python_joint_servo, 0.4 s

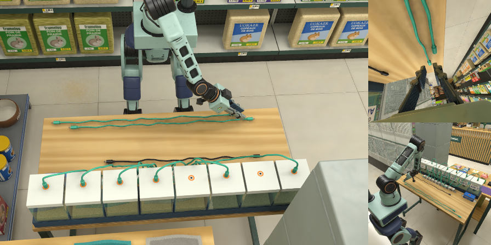R joints 6 48 28 120 76 24 28, 410 320 858, -2 70 -71, -100 -2 1, 24. Torso joints 374. Camera 1407 -89 2280, -56 10 -82, 9 99 6
arm.servo_j([0.107, 0.845, 0.482, 2.092, 1.318, 0.425, 0.488])
arm.gripper.move(0.024)
torso.move(0.374)

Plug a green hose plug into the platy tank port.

arm.servo_j([0.091, 0.973, 0.559, 2.036, 1.438, 0.312, 0.364])
torso.move(0.373)
